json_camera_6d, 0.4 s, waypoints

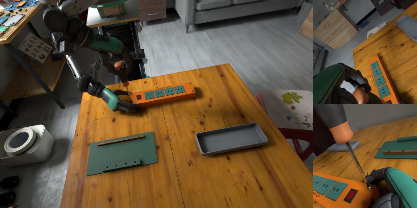R -103 -17 725, 83 6 55, 36 69 -62, 68, tips 15 6 124, 24 91 125, 7 89 125, -10 43 56, -22 42 51. L -124 -117 556, 13 59 80, -95 30 -7, 24, tips 14 -27 124, 23 -65 125, 6 -67 126, -10 -43 56, -21 -38 54. Base. Camera 1237, -10 -64 -77
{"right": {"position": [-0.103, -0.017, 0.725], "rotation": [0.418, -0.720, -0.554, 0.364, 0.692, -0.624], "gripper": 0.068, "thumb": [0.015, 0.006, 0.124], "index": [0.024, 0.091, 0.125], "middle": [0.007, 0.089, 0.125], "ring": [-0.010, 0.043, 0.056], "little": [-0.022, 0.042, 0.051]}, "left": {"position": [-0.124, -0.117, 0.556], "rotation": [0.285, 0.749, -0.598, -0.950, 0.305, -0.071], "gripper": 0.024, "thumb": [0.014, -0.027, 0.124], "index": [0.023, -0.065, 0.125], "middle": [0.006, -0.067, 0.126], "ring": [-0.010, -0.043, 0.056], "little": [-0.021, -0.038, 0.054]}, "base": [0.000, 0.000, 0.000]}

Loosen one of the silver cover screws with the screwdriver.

{"right": {"position": [-0.103, -0.018, 0.725], "rotation": [0.418, -0.720, -0.554, 0.367, 0.691, -0.622], "gripper": 0.053, "thumb": [0.018, 0.036, 0.121], "index": [0.023, 0.075, 0.125], "middle": [0.006, 0.073, 0.123], "ring": [-0.010, 0.042, 0.056], "little": [-0.021, 0.041, 0.051]}, "left": {"position": [-0.125, -0.120, 0.553], "rotation": [-0.113, 0.800, -0.589, -0.982, -0.001, 0.187], "gripper": 0.009, "thumb": [0.017, -0.054, 0.115], "index": [0.022, -0.054, 0.121], "middle": [0.006, -0.052, 0.120], "ring": [-0.011, -0.043, 0.055], "little": [-0.020, -0.038, 0.054]}, "base": [0.000, 0.000, 0.000]}
